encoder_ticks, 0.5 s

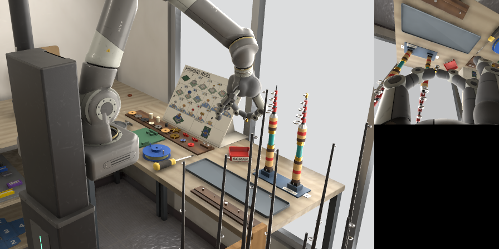R joints 3 15 -28 115 -142 -50 45, 537 -203 286, 25 5 -97, -19 98 0, 1, tips 0 -15 158, 30 95 176, 0 9 160, -30 102 174. Torso joints 796. Base. Camera -612 -1038 856, 66 64 -39, 70 -71 1
2085,2221,1729,3358,437,1483,2556,1,0,-15,158,30,95,176,0,9,160,-30,102,174,796,0,0,2048

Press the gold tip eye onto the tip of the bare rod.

2072,2259,1723,3140,460,1278,2716,0,0,-10,155,30,94,176,0,1,155,-30,108,170,796,0,0,2048
